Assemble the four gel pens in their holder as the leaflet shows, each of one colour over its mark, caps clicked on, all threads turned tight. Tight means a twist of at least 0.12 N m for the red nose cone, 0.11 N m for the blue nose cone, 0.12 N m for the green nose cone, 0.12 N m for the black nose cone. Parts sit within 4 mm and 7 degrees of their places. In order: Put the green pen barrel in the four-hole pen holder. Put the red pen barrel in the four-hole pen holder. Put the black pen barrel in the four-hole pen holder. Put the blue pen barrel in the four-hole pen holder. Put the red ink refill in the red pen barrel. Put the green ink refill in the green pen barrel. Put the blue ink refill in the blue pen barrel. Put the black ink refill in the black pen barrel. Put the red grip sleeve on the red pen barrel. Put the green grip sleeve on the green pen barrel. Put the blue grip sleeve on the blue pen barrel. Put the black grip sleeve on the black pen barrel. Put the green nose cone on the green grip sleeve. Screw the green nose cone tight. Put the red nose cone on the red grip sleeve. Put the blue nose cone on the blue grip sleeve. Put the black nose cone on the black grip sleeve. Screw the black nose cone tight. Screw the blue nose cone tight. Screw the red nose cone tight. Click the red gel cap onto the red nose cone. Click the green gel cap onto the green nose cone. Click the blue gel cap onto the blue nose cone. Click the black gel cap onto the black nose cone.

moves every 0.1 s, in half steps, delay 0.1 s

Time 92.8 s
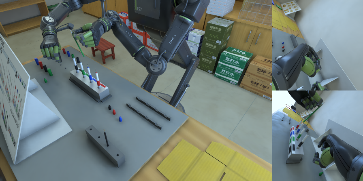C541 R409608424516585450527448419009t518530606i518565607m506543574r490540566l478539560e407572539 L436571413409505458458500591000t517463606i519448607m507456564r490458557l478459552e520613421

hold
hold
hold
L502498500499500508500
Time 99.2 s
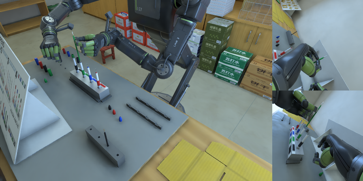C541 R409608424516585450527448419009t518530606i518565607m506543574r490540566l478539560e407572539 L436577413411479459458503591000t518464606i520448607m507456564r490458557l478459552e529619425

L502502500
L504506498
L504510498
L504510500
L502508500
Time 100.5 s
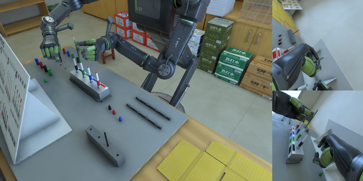C541 R409608424516585450527448419009t518530606i518565607m506543574r490540566l478539560e407572539 L436582413411479459458503591000t518464606i520448607m507456564r490458557l478459552e531621426

L504518500
L504540500500500498500
L504556500e516506499
L504558500e516508503
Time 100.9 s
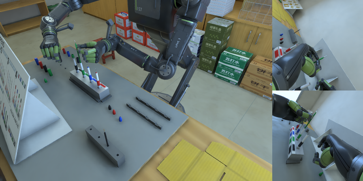C541 R409608424516585450527448419009t518530606i518565607m506543574r490540566l478539560e407572539 L436586413411480460458503591000t518464606i520448607m507456564r490458557l478459552e533621426

L502550498e523520538
L502538500e533534589
L504522500e526526578
L506508500498500500500e511512535
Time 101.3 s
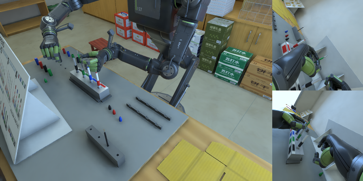C541 R409608424516585450527448419009t518530606i518565607m506543574r490540566l478539560e407572539 L436597413411480460458504591000t518464606i520448607m507456564r490458557l478459552e538626435

Le502502506
hold
R500498502 Lt501497499i500502499
R487498517 Lt500499500i500501500
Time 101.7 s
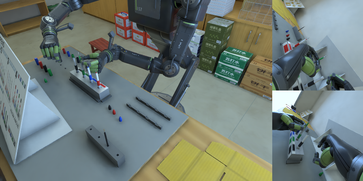C541 R409608424516585450527448419009t518530606i518565607m506543574r490540566l478539560e407572539 L436598413411480460458504591000t518464606i520448607m507456564r490458557l478459552e539627440

R467496536 L502496502t500501500i500499500
R443498558 Lt500504500i500497500
R426498574 L506496502t500506500i500494500
R419498580e507494539 L525492510t500503500i499492500m500501504r500502503l500500502
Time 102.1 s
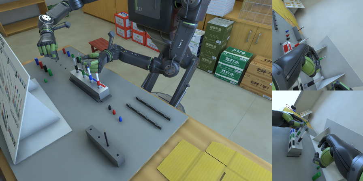C541 R402608431515585450527448419009t518530606i518565607m506543574r490540566l478539560e408573544 L436598413411480460458504591000t518465606i519447607m507456564r490458557l478459552e539627440

R426498574e506490531 L543482517500502498500t500502500i499492500m500500506r500502504l500501503
R445498556500500502500e504492520 L545456514499506484500i499495500m500500506r500503504
R467498536 L540436499496514470500m500500505r500502503l501503504
R487498517 L536446455494522453500m500500504r500500502l501502503e543496443
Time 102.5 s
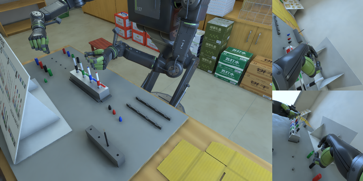C541 R386608447515585450527448419009t518530606i518565607m506543574r490540566l478539560e409572551 L442594416409484462460507592006t518468606i518438607m507456570r490460561l478460555e545628440

L537466411490526443500r500500502l501501503e550484402
R502498498 L537480387489528439500e555472390
L537492383489530439500r500500502e556452378
L537496385489530439500l500500501e559424358
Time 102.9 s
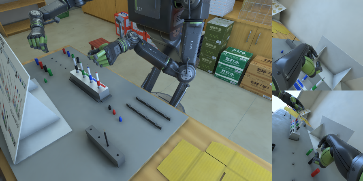C541 R384608449515586450527448419009t518530606i518565607m506543574r490540566l478539560e409572551 L449588404404514476479521595007t518469606i518437607m507456574r490461564l479462558e556625423

L535498384489528439500r500499501e560396354
L535500380491528437500r500499501l500499501
L536500374491530433500
L538500369491530431500
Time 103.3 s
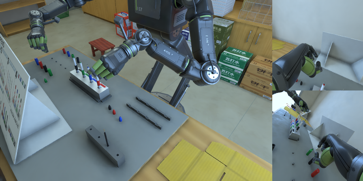C541 R384608449515586450528448419009t518530606i518565607m506543574r490540566l478539560e409572551 L457589376420559494516532593007t518469606i518437607m507456574r490460566l479461559e568605394

L538502369491530433500
L536504368491530433500
L534504370491530431500
L531508384491530437500
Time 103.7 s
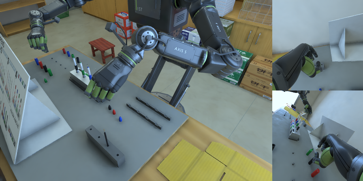C541 R384608449515586451528448419009t518530606i518565607m506543574r490540566l478539560e409572551 L466591348458591502550521584007t518469606i518437607m507456574r490460566l479461560e570581379

L526514402492526447500
L519524431493518461500
L511532467496510480500
L505530492497504492500
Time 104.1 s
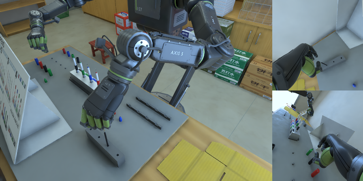C541 R384608449515586451528448419009t518530606i518565607m506543574r490540566l478539560e409572552 L473594326496600502569502572007t518469606i518437607m507456574r490460566l479461560e558570375

hold
L500502502
hold
hold
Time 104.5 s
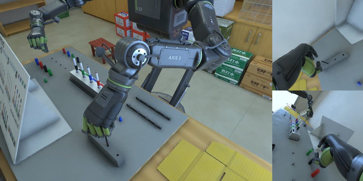C541 R384608449515586451528448419009t518530606i518565607m506543574r490540566l478539560e409571552 L474598325499600501571500571007t518469606i518437607m507456574r490460566l479461560e557571375

hold
hold
L502498502
hold
L502498502
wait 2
L502510502
L504522502
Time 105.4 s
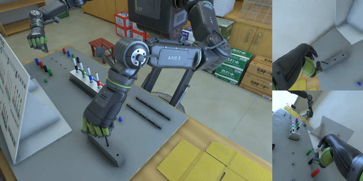C541 R384608449515586451528448419009t518530606i518565607m506543574r490540566l478539560e409572552 L473598325499600500570500571007t518469606i518437607m507456574r490460566l479461560e557572375

L504532502498498498500
L504532502
L502526502500500500500
L502520500t500495500i500504500
